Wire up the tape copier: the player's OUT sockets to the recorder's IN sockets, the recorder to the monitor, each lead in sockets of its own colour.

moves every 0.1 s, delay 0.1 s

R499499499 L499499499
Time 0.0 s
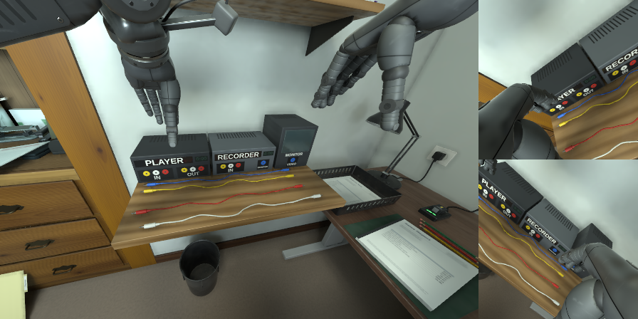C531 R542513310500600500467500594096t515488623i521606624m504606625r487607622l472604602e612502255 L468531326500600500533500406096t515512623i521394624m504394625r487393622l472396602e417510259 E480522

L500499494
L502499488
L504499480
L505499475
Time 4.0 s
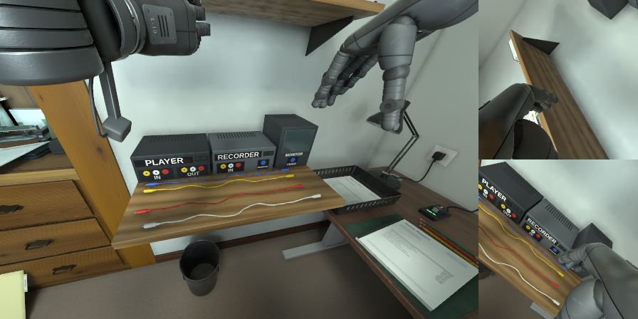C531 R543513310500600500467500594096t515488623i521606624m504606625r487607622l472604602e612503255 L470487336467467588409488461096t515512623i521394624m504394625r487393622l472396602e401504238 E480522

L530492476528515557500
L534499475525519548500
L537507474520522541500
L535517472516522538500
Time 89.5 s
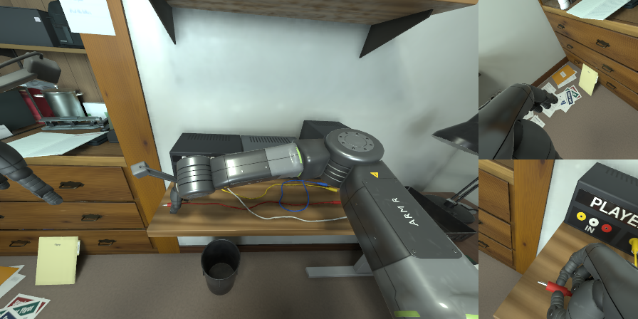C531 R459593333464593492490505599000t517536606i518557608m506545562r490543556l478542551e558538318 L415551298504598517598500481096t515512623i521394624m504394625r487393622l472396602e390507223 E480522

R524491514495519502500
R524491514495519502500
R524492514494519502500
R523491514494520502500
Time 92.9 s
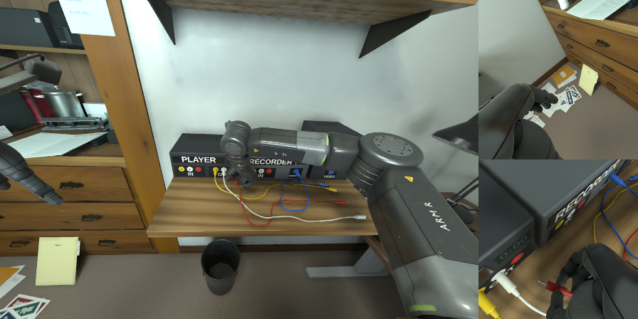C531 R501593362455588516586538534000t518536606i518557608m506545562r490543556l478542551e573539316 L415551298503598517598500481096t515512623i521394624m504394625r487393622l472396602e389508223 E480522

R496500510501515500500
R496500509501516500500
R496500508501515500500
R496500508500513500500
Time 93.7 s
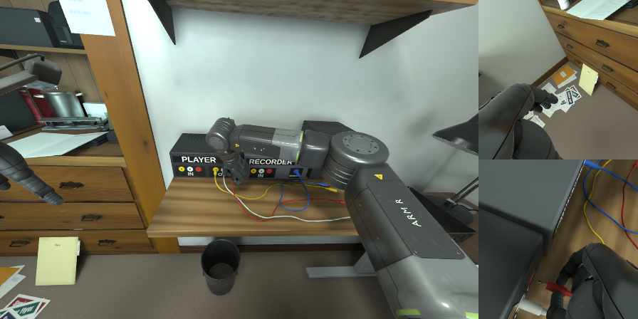C531 R498594370464588532593537501000t518536606i518557608m506545562r490543556l478542551e560540318 L415551298503598517598500481096t515512623i521394624m504394625r487393622l472396602e390508223 E480522

hold
hold
R501498502501501501500
R501498505
R501499507
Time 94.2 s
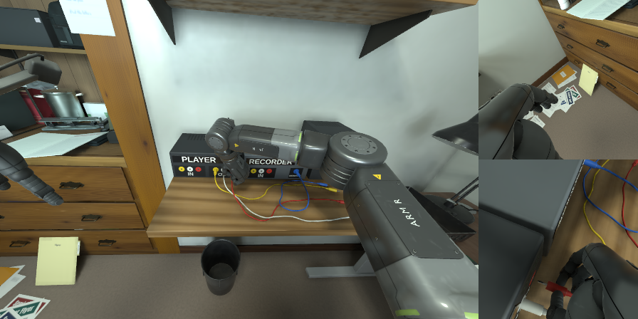C531 R498594370464588532593538501000t518536606i518557608m506545562r490543556l478542551e560540318 L415551298503598517598500481096t515512623i521394624m504394625r487393622l472396602e389508223 E480522

R500499507
R500499507
R500499506
R501499504t501507497i501493496
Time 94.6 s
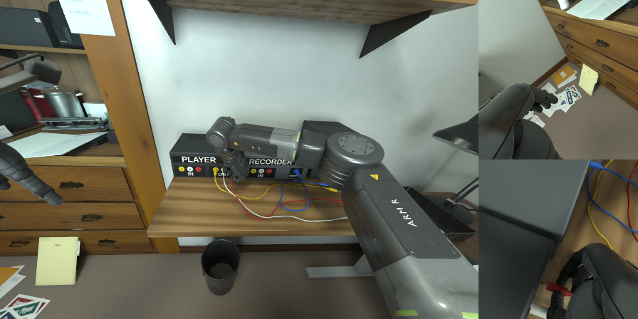C531 R498594373464587533592538500000t517536606i518557608m506545562r490543556l478542551e559540318 L415551298503598517598500481096t515512623i521394624m504394625r487393622l472396602e390508223 E480522

Rt502509496i502491495
R501499501t502511495i502490494
Rt502512493i502488493
Rt503514492i503487492
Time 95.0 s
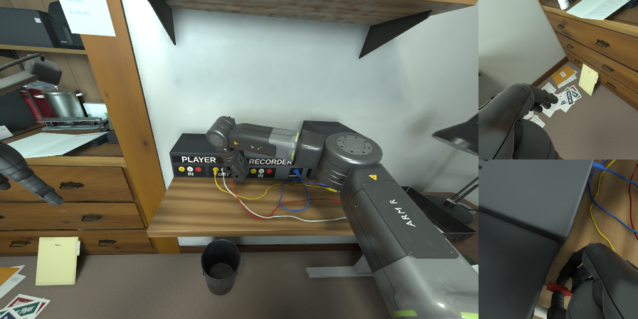C531 R498594374464587533592538501000t517536606i519557607m506545562r490543556l478542551e558541319 L415551298504598517598500481096t515512623i521394624m504394625r487393622l472396602e390508223 E480522

Rt501507497i500492496
R500497501500500500500t500499500i496498498
Ri499501500
Rt501498500i499502499
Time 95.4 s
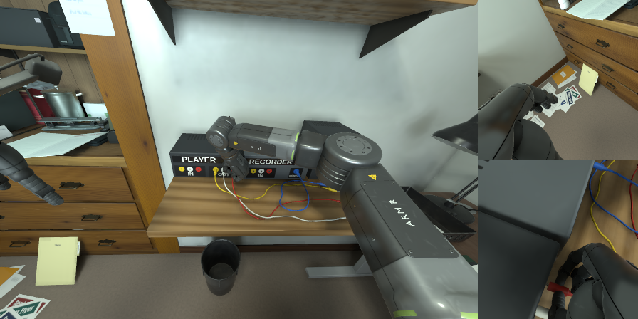C531 R498594374464587533593538500001t516535606i519557608m506545562r490543556l478542551e558541318 L415551298504598517598500481096t515512623i521394624m504394625r487393622l472396602e390508223 E480522

R500499499t501497501i499502499
hold
R501499497501500500500t500499500
R501499494503500500500t500501499
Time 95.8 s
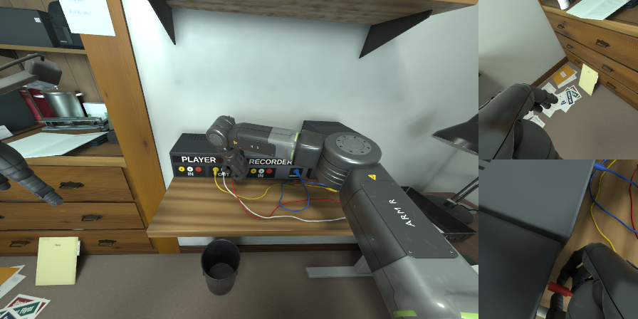C531 R498594374464587533592538500005t517532606i518560607m506545562r490543556l478542551e558541318 L415551298503598517598500481096t515512623i521394624m504394625r487393622l472396602e390508223 E480522

R501499491504500500500i500501500m500500501
R501499490505500500500m500499505r500499502l500500503
R501500490505500500500t500499501i500501501m500499506r500498506l501498505
R501500491505501500500m500500506r500499505l501497506
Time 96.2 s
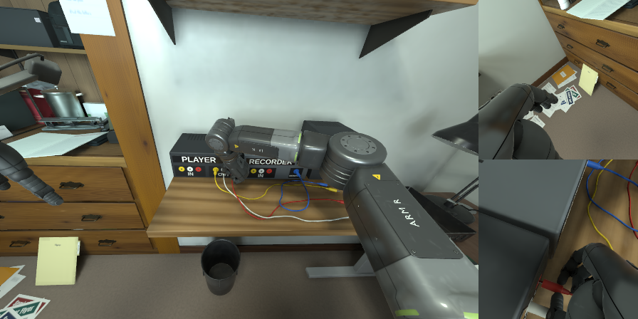C531 R498594372464586537593538502004t517533605i518561607m506545564r490542556l478542552e560540318 L415551298503598517598500481096t515512623i521394624m504394625r487393622l472396602e389508223 E480522

R501499493m500500506l500499503
R501499496m500500502r500498503l500500502
R501499498m500500502r500498503l500500502
Rm500499503r500499503
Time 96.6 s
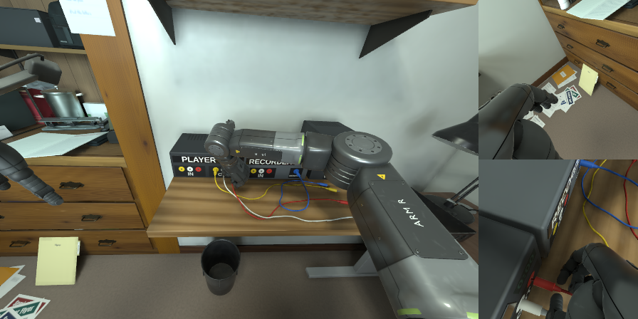C531 R498594370464584541593538503006t517532606i518561608m506544571r490540563l478540557e562540318 L415551298504598517598500481096t515512623i521394624m504394625r487393622l472396602e389508223 E480522

Rt500505500i500495500r500501503l501499502
Rm500500502
Ri500494500
Ri501494500
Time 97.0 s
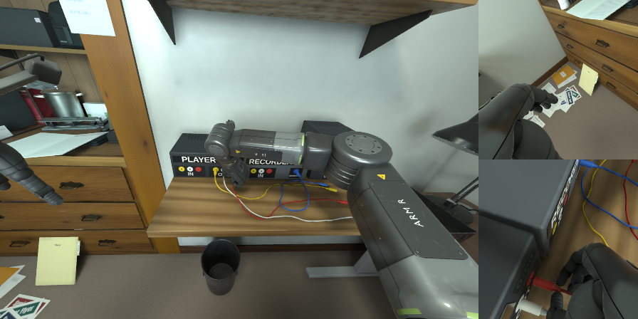C531 R498594369464584541593538503000t517536607i518557608m506543574r490540566l479539560e562540318 L415551298504598517598500481096t515512623i521394624m504394625r487393622l472396602e389508223 E480522

Ri501494499
Rt501501498i501496497
Rt502510494i502489493m500500498r500500497l500500498
Rt503517489i504483488m500500497
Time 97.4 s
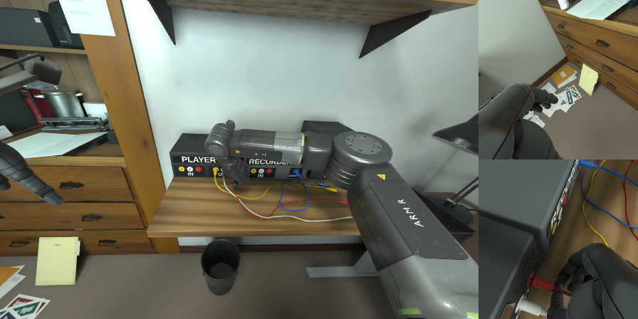C531 R498594369464584541593538503000t518536606i519553608m506544574r490540566l479539560e562540318 L415551298503598517598500481096t515512623i521394624m504394625r487393622l472396602e389508223 E480522

R500499501t503519488i504482487m500500497r500500497l501500497
R501499505t502518489m500500497r500500497
R502499508501500501500i504483488m500500497r500500497l501501497
R502500511m500500497r500500497
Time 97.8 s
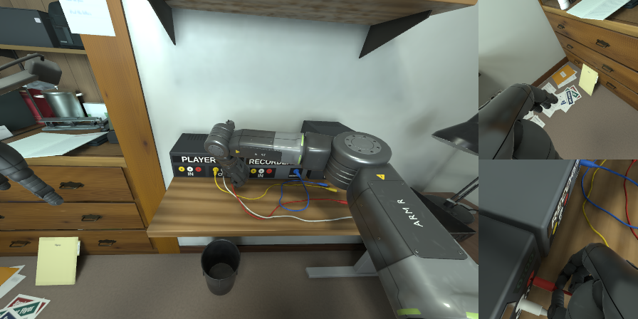C531 R498594370464584541593538503000t517538605i519552607m506544570r490540562l479539556e562540318 L415551298503598517598500481096t515512623i521394624m504394625r487393622l472396602e390508223 E480522

R503500513501501500500m500500497r500500497l500500498
R502500513m500500497l500500498
R503500514m500500497r500501497l500500498
R504500514501501501500
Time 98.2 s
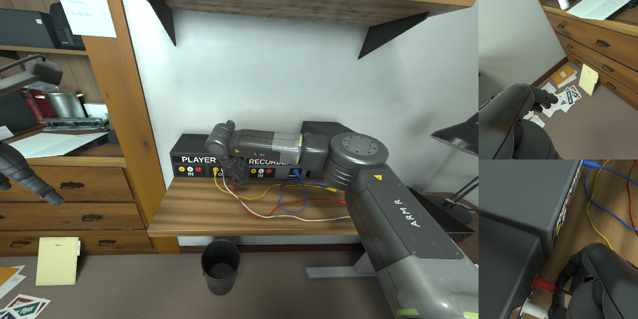C531 R498595372465584541593537503000t517538605i519552607m507544567r490540559l479540554e561541319 L415551298504598517598500482096t515512623i521394624m504394625r487393622l472396602e390508224 E480522

Rm500501498l500501498
hold
Rm500501498r499501499l500501499
hold
R503499511t503513493i503489492m500500502r500500501l500500501
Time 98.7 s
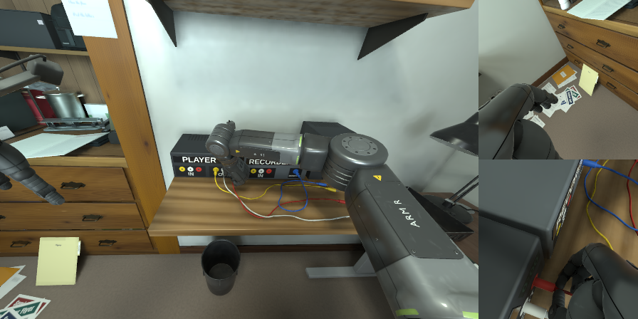C531 R499595373464584541593538503000t517538605i519552607m507545563r490541557l478541551e561541320 L415551298504598518598500482096t515512623i521394624m504394625r487393622l472396602e390508225 E480522

R502499508t501503498i500500498m500499507r500499504l501499505
R502499504t501495502i499508501m500499506r500499508l500499505
R502498501500500500500t501494502i499509501m500499508l500499503
R503496499t501494502i498509502l500500502
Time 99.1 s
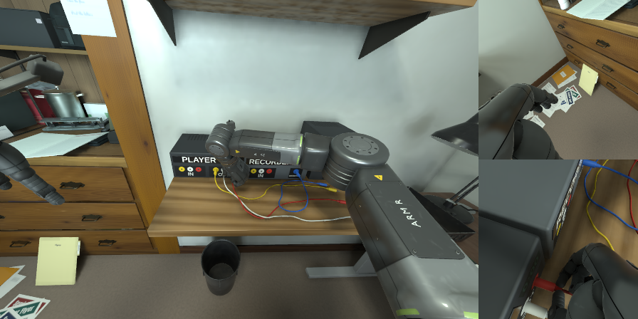C531 R499594372465584542593538503003t517534606i518559607m507544570r490540563l478540556e562540318 L415551298504598517598500481096t515512623i521394624m504394625r487393622l472396602e390508223 E480522

R503492493i499504501r500500502l500500502
R505487488i500501500r500500502
R506484484t500501500i500499500l500500502
R508480478500499500500
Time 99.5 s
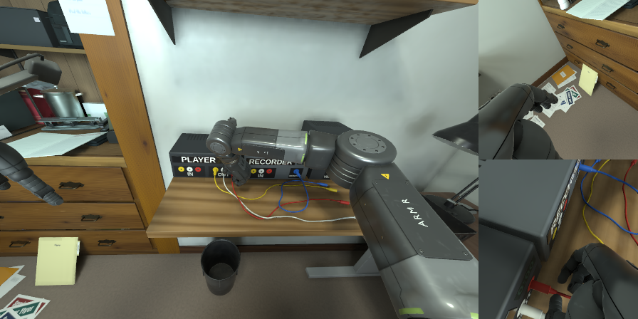C531 R500591369464584542593538503007t518531607i518563608m507543574r490540566l478540558e563539317 L415551298503598517598500481096t515512623i521394624m504394625r487393622l472396602e390508223 E480522

R507475471500498500500l501500501e516483493
R506469462500495500500
R506464457500493500500l501499501
R512463456500491500500e525476485
